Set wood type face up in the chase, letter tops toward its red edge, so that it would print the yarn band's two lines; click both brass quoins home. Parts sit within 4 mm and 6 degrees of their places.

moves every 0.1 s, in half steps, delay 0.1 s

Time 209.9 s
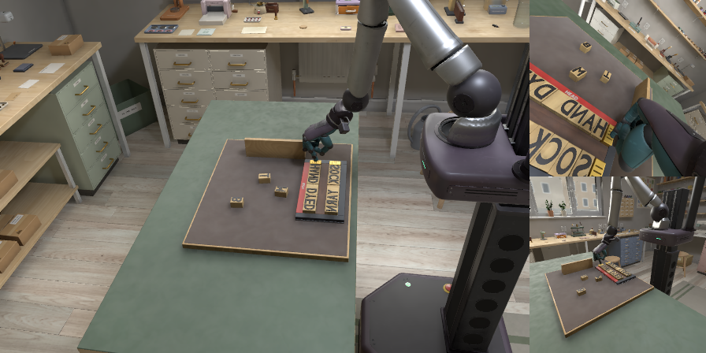C538 R521712537500600500402500518000t521543581i518545624m506544574r490540566l477539560e560575526

R504492497i499505502
Ri500502501
Ri500499500
hold
R503490499
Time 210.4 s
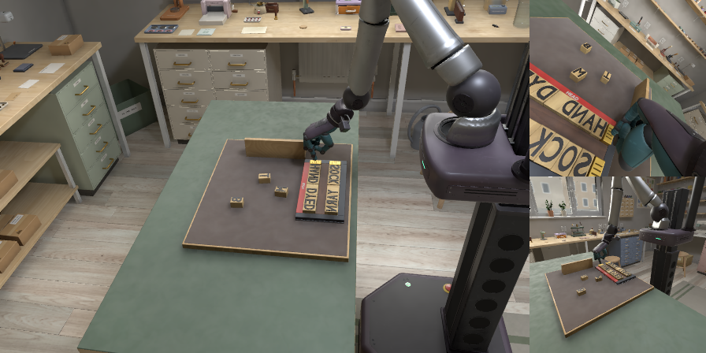C538 R522711537500600500402500518000t521544580i517549625m506544574r490540566l477538560e561574525

R503472499
R506444514
R513418537
R522402560e625434499
R526398570e622440488
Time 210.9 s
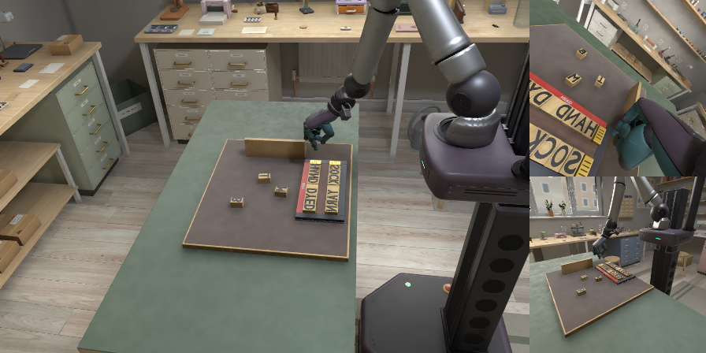C538 R523700541500600500402500518000t521544580i517548625m506544574r490540566l478539560e569567524

R525404568e587448467
R521420557
R516440539
R511468523
hold
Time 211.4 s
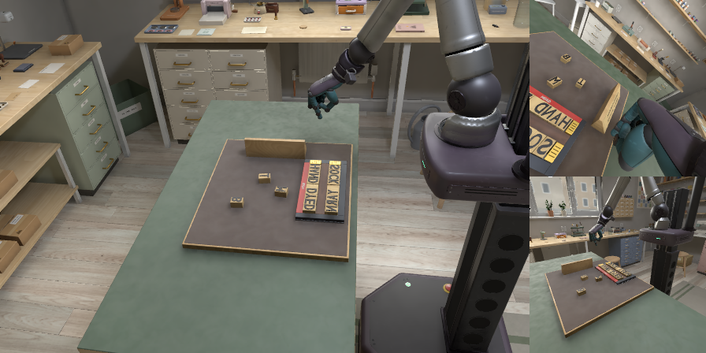C538 R527681553500600500402500518000t521544580i517548625m506544574r490540566l478539560e587557518

R502500501
hold
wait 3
R503502499t500500504i500505501
Rt499496522i498521504
Rt496476540i497541503
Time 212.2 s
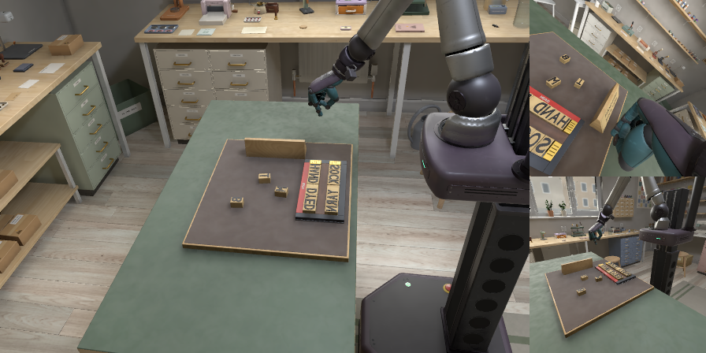C538 R527681554500600500402500518000t521544581i517549625m506544574r490540566l478539560e587556517

Rt495452537i499548498l501500500
Rt495450519i500535495
Rt498468503
Rt499487498
Rt500496499
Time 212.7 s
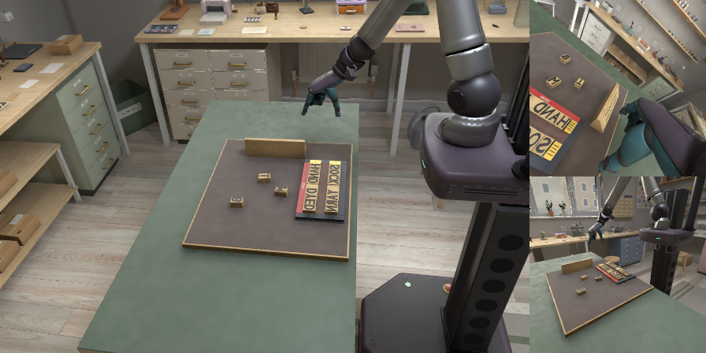C538 R527680554500600500402500518067t515492624i515603624m506544574r490540566l478538560e587556517

hold
hold
hold
hold
hold
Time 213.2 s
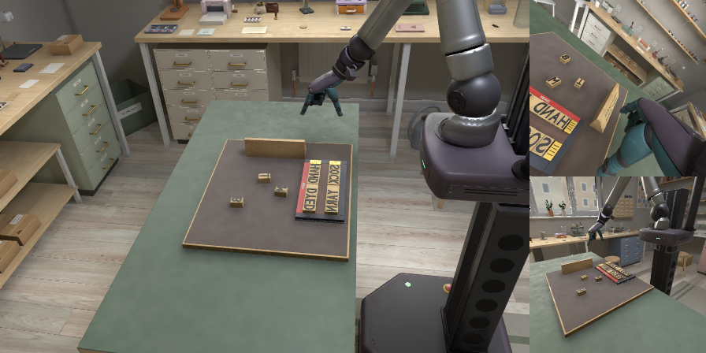C538 R527680554500600500402500518071t515488623i515605624m506544574r490540566l478538560e587556517

hold
hold
hold
hold
hold
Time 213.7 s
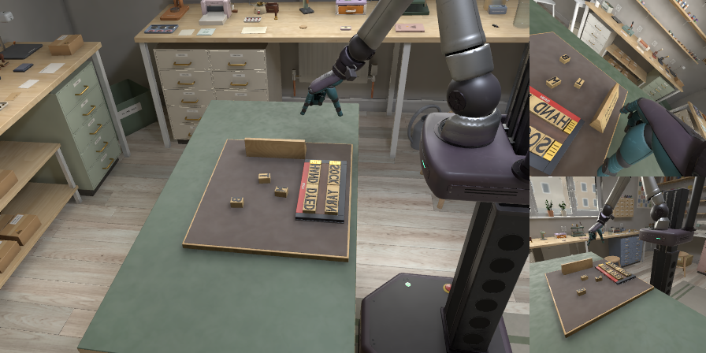C538 R527681554500600500402500518071t515488623i515605624m506544574r490540566l478538560e587556517

done
